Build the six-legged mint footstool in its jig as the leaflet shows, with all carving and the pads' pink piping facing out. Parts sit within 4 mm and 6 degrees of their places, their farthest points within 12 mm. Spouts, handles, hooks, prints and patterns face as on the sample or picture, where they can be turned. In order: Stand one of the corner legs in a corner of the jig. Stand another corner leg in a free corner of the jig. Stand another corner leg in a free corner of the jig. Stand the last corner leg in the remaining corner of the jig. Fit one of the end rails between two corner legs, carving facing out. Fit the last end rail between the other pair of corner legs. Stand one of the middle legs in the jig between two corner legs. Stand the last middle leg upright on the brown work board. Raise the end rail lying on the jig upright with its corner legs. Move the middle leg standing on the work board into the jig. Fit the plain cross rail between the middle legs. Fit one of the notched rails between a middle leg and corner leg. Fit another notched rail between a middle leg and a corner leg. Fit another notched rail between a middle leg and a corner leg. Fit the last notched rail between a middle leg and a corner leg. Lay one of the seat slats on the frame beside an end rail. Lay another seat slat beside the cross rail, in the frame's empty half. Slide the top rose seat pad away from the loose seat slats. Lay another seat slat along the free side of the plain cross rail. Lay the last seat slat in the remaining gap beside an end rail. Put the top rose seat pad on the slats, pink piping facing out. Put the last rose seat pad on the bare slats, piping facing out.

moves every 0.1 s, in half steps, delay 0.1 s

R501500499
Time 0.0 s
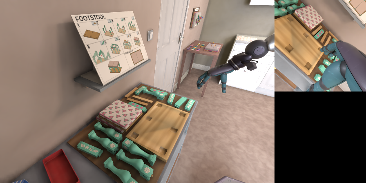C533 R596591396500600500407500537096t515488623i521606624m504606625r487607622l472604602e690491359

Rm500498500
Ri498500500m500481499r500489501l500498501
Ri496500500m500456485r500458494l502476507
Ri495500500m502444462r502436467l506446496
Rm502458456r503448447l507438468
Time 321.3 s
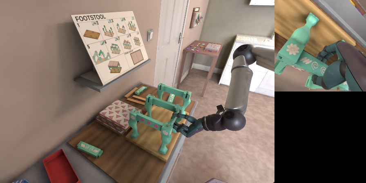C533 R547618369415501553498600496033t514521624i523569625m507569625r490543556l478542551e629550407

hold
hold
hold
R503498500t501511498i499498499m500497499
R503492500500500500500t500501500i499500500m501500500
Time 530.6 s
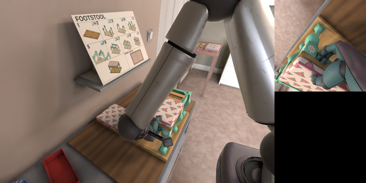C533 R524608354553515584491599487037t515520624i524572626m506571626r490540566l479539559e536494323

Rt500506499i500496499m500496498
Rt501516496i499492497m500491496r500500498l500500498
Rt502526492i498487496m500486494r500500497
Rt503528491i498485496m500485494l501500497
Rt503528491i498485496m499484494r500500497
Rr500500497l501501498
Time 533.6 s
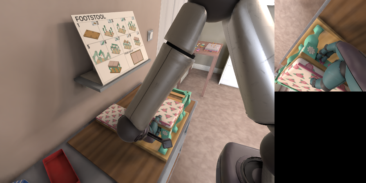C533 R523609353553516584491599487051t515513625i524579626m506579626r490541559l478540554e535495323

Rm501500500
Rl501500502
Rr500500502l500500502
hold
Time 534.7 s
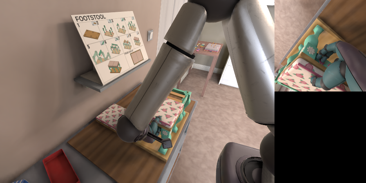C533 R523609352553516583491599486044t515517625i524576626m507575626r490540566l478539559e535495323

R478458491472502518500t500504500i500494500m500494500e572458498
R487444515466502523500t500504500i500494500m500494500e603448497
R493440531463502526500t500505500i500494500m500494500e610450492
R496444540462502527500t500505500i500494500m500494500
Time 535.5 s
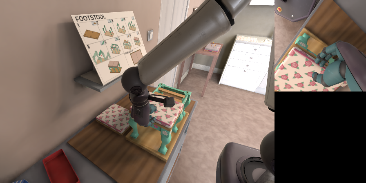C533 R517596356545557569469582453019t516527625i524562626m507561626r490540566l478539559e561483321

R502490545461500524500t500506500i500494500m500493500
R502506537466500523500t500506499i500494499m500493499
R503514527474500520500t500506499i500493499
R502514515484500512500t500505500
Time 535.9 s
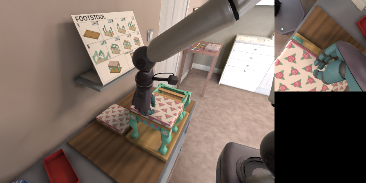C533 R516595363536577553458564436005t515534625i524555626m507553626r490540566l478539559e571484327

Rt500504500
Rt500504500
Rt500501500i499500500
Rt501510497i498496499m499495498r500500499l500500499
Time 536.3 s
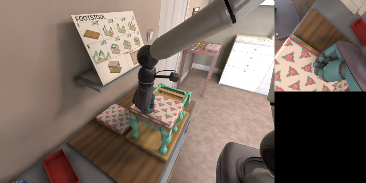C533 R516597365532582547455557432000t515540624i524550625m507551625r490540566l478539559e573486331

Rt502521491i497490496m499489495r500500497l500500498
Rt504532483i495484493m498484491l501500497
Rt503525488i496488494m498488493r500500497l501501497
R503500497t502516493i497493497m497494496r500500497
Rt501506497i498498499m499498499r500500497l501500498
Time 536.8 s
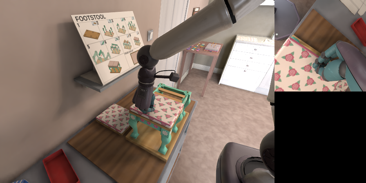C533 R516597365532582547455557432000t516544623i525548625m507548624r490540563l479540557e573486331

R503500497t501500500i502499500m499502501r500500497l500500498
Ri501500500r500500497l500500498
Rt500500499m500501500r500501498
Rr499502500
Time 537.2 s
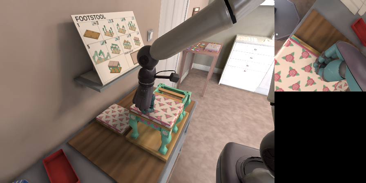C533 R516597364532582547455557432000t515542624i524550626m505550625r490540559l479540554e573486331

Rl500500501
R501502499r500501501
R501506499t500502500i499499500m500499500r500500501
R501508499
R504510498i499498499
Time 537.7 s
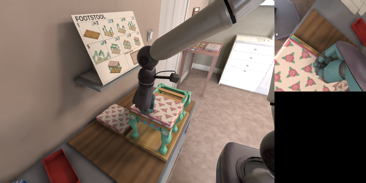C533 R516597364532582547455557432000t515541623i524550625m505550625r490542560l478540554e573486331

R504512498m501499500
R501514499
R501516499t500503499m501499499
R501516499t500503500m500499499
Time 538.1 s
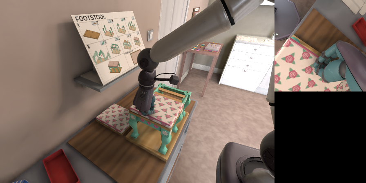C533 R517599364532582547455557432000t515541623i524550625m506549625r490542560l478540554e572487332

R501516499501500501500
R501520499
R503520500m500502501
R503518503t501505498
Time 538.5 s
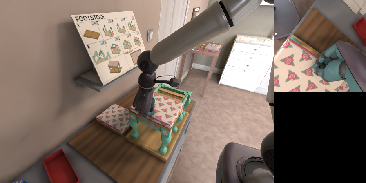C533 R516601364532582548454557432000t515539625i523547624m506546623r490542560l478540554e572487333

Rt501505498
Ri501504502
Rm500506503
hold
R503512506t501506498i502505502
R503498506
R503482506t501505498
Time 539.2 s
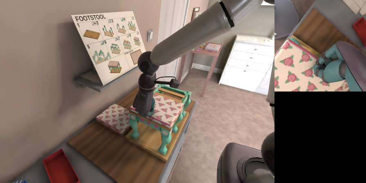C533 R516601364531582548454557432000t514537625i522545623m505544622r490542560l478540554e572487333

R503466503
R503456500m500503501
R501462499m500501500e514490488
Re510496495
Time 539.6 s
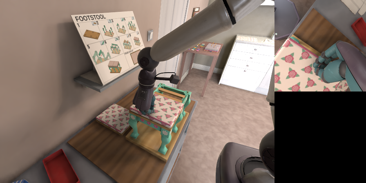C533 R516598365532582548454557432000t515540623i524550625m505549625r490542560l478540554e573486330

Rt500502500
hold
Rm500499500
Rt500502499i499499499
Rt500501500i500502500m500499499
Rt500490502i501514503m499493492r500500501l501500501
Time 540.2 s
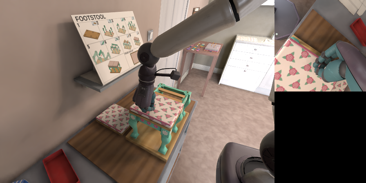C533 R516595364532582548454557432000t515541623i524550625m505550625r490542560l478540554e574485330

Rt500474504i500532504m499488475r500500502
Rt498456501i494545500m501491459l501499502
Rt500459498i491539496m501500462r500500502l500499504
Rt500471496i492526495r500500502l500499504
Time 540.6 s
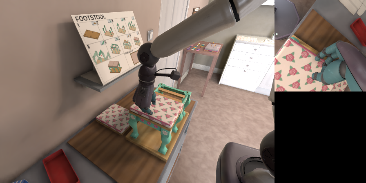C533 R516595364532582548454558432026t515518627i524580629m505537599r490541562l479540555e574485330

Rt501485497i495512497r500500502l500500502
Rm500502497r500500502l500500501
Rm500502497l500500501
R501486499r500499501
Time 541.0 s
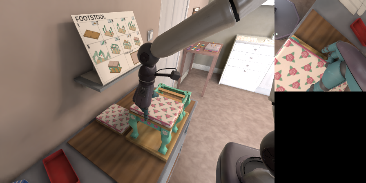C533 R516595364532582548454558432070t515488623i515605624m506542577r490541564l479539559e574485330

R501460499r500499501
R501438499
R503430497
R503442497r500500501
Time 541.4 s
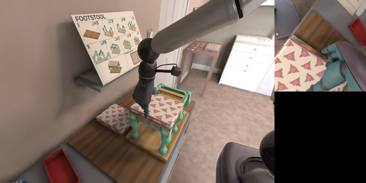C533 R516590365532582548454558432071t515488623i515604624m506544574r490540565l478539560e576484327

R503464500
hold
hold
hold
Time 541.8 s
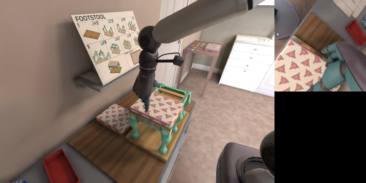C533 R517582364532582548454557432071t515488623i515604624m506544574r490540566l478539560e577482323

hold
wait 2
B499497500
B497487500
B495473500
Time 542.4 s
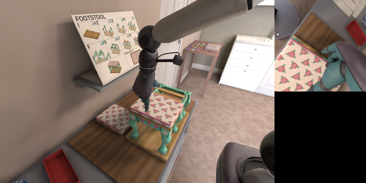C533 R517582365532582548454558432071t515488623i515604624m506544574r490540566l478539560e577482323

B492459500
B490450500
B489444500
B489444499
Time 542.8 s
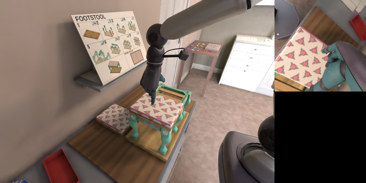C533 R526582379532582548454558432071t515488623i515604624m506544574r490540566l478539560e586482337

B489448499
B491456500
B493467500
R498498493500500500500 B496481500
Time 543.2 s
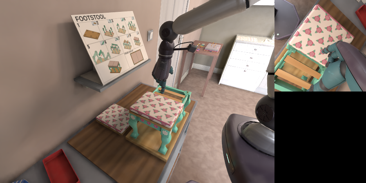C533 R539582399532582548454557432071t515488623i515604624m506544574r490540566l478539560e599482356

hold
hold
hold
R503500503
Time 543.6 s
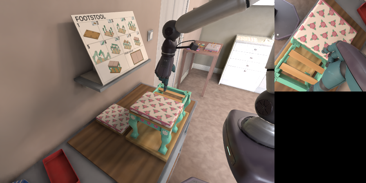C533 R542582402532582548454557432071t515488623i515604624m506544574r490540566l478539560e602482360

hold
hold
hold
hold
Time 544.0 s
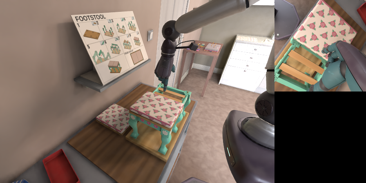C533 R542582402532582548454557432071t515488623i515604624m506544574r490540566l478539560e602482360

hold
hold
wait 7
R475506504493496502500t500507501i500495501
R444514508486492506500t500513503i500491502m500500499r500500499l500500499
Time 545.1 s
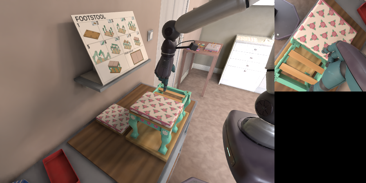C533 R542582402532582548454557432071t515488623i515604624m506544574r490540566l478539560e602482361

R411520511475488512500t500505501i500497501m501500500r500499500l501500500
R396524507470486518500t500511502i500494501m500500499r500500499l501500499
R385528498466490526500t500497499i500506498m500500501r500500501l501500500
R383536488467496533500t500507501i500497501m500500499r500500499l500500499
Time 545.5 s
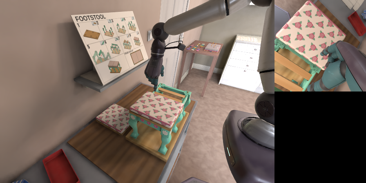C533 R526586403523590537455543422055t515499625i515594627m506544574r490540566l479539559e597489373

R389544479475508537500t500494499i500506499m500500501r500500501l500500501
R397552473485520537500
R410556471493530537500
R421560471500536533500
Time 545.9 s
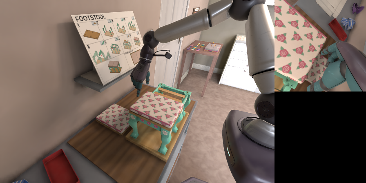C533 R509593400508597524447524419060t515496625i515598626m506544574r490540566l479539560e592500385

R432562473504540528500
R439562474508542524500
R447562475508544521500
R449560478509546517500
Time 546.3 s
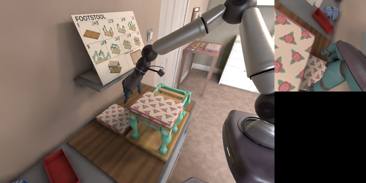C533 R494605395496597524425513435062t515494625i515599626m506544575r490540567l479539560e588503387

R452560481509548514500
R453558484509548511500
R456558486508550510500
R456556489506550508500
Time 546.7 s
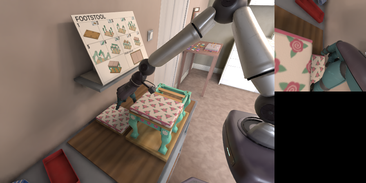C533 R485616392497595529410510459062t515494625i515599626m506544575r490540567l479539560e576502382

R454554494505550507500
R453552495503548506500
R450552498500550506500
R450552501499550504500
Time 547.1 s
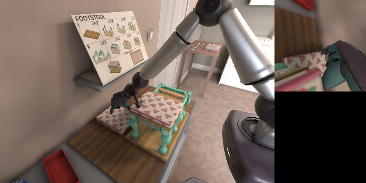C533 R477626391503595531401507486062t515494625i515599626m506544575r490540567l479539560e557503369

R448550504496550504500
R446548505496548504500
R445546507493548505500
R444546508489546506500
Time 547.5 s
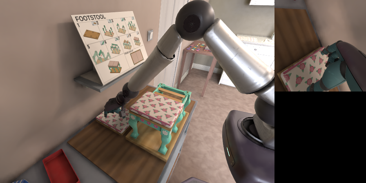C533 R468635391509596526401505515062t515494625i515599626m506544575r490540567l479539560e539510354

R440544510485546508500
R438542514482544511500
R440538515479540514500
R444534517477536517500
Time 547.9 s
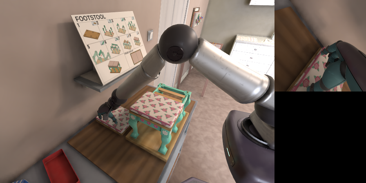C533 R459642392511598516407504538062t515494625i515599626m506544575r490540567l479539560e527523342

R455526516480528519500
R471518514484522518500
R485508508491514513500
R494502503
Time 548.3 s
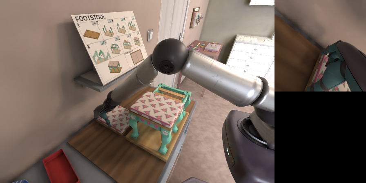C533 R450647394502600502416501554062t515494625i515599626m506544575r490540567l479539560e524532344

R501500501497502503500
hold
R503498500
hold
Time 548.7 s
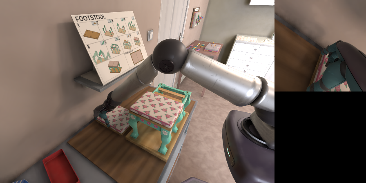C533 R449648394500600500417500556062t515494625i515599626m506544575r490540567l479539560e524532346

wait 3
R500498500
hold
hold
R503498500
hold
hold
R504520501
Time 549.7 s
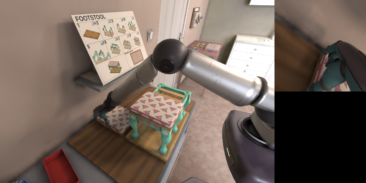C533 R449648394500600500417500556062t515494625i515599626m506544575r490540567l479539560e524532345

R506538503501498501500
R510538512
R517520523
R527506538
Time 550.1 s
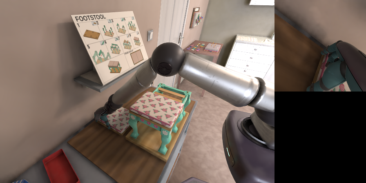C533 R450653395500600500417500555062t515494625i515599626m506544575r490540567l479539560e524535348

R538500551501500499500
R548500566503498497500t497502500r500500499
R553498573t497510502i499493502m500500498r500500498l500500498
R554498577t498518502i500484503m500500497r500500497l500500497
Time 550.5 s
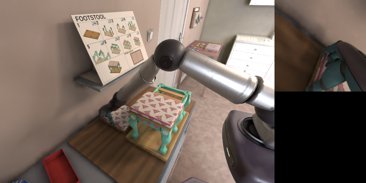C533 R455653403501600501416500555062t518495625i516599626m506544575r490540566l479539560e527535356

R556498578499500501500t498520502i500482503m500500497r500500497l501500497
R555498580497500503500t497513500i500488501m500500497r500500497l501500497
R555498580496500504500i500495500m500500497r500500497
R555496580492500506500t497500500i500501500m500500497r500500497l500500498
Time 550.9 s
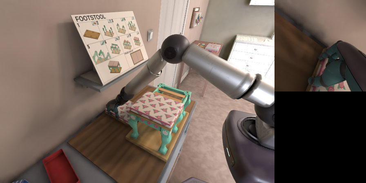C533 R464653416500600500416500555033t519514627i516580629m506544571r490540563l479539556e534534369

R556496581490500508500t497494500i500507499m500500497r500500497l500500498
R556496581489498509500t496490499i499511498m500500497r500500497l500500498
R557498580489498509500t497490499i499510498m500500497l500501498
R559498578489500509500m500500497r500501498l500501498
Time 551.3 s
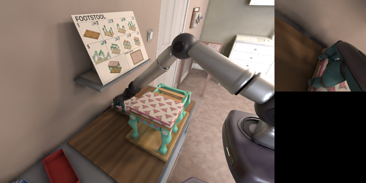C533 R471653427497600496416500555038t518510627i516581629m506544567r491540560l479539554e547535385

R560498577490500508500
R560498577490500508500i500507499m500501499r499502499l500501499
R559498575492500506500t498500500i500504499
R560498577493500505500t498501500i500503499m500501499r499501499l500501499e554532536
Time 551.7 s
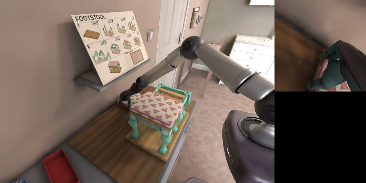C533 R481653441492599489416500555048t518503626i516587628m506544564r490541557l479541552e561540397

R560498574t497502500i499501499r500501499
R560498574497500503500t497503500i499500499
R560498574m500500499r500501499
R560498574499500501500t497501500i500504499
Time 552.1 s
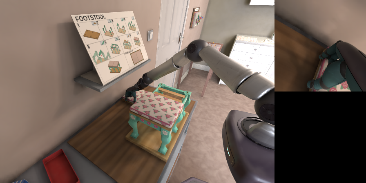C533 R490653453491599486416500555044t518505626i516583629m506545564r490542557l478541551e569545403

R558500572500502500500t497499500i500506499
R543498566500512500500t497497500i500508499
R527498563500524500500i499508498
R515498560500536500500i499506499m500500501
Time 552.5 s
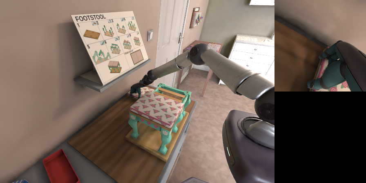C533 R498653465490598486418500558046t518505626i516585629m506545563r490543556l478541551e575550406

R513498560500544500500t498504500i499499499
R515498560500546500500t499508500i500496499
R518498560500548500500t500509500i500496499m500500499
R522500558500548500500t500505500i499500499
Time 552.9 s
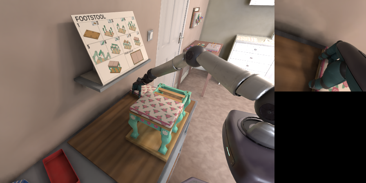C533 R500653476487598488435500576039t515509626i516580629m506545564r490543556l478541551e570552404

R525500556501548499500t500484498i498524495m500499508r500498507l501498506
R529498554501548499500i498530493
R533498552503548500500i498530492
R535496548501546501500i499520492m500500505
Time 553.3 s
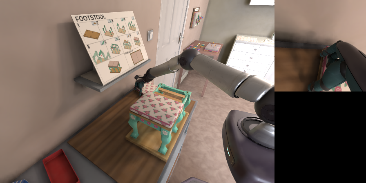C533 R504653486484598492459500591058t515497625i516597626m506544570r490541562l479539556e563554401

R536496544501544501500i499513493r500500502l500500502
R531494534500538500500r500500502
R527496527501530499500i499504496r500500502l500500502
R516496515501520499500i498500499r500500502
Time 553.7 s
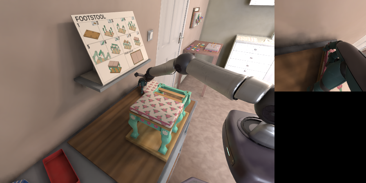C533 R510653494482598497482500598068t515494624i516611620m506544574r490541565l479539559e557559398

Ri498497501
Ri498494503
Ri498492504
Ri499492504
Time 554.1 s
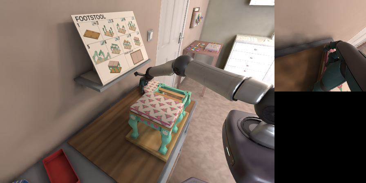C533 R511653496483598498488500599067t515494624i514608621m506544574r490541566l479539559e555560397

Ri499492503
Ri500494502
Ri501497501
R501498496
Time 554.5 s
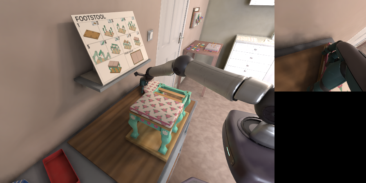C533 R511653496483598498488500599062t515494624i514599625m506544574r490541566l479539559e555561397

hold
hold
hold
R492498503499498507500t500495499i501505499
R486498512498496511500t500494499i501506499
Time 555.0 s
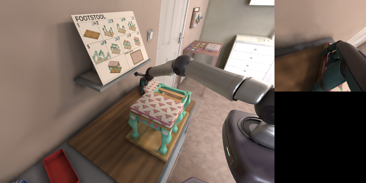C533 R511653495483598498488500599063t515494624i515599625m506544574r490541566l479539559e555560397

R488498522498494517500
R494498527498494520500
R504498525498494517500
R509498519498496514500
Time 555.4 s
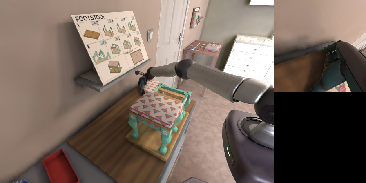C533 R508653499474596496485500599071t515488623i516605624m506544574r490541566l479539559e560566400

R516496515500502508500
R520496513500510506500
R528496514500518503500
R532498518499524504500
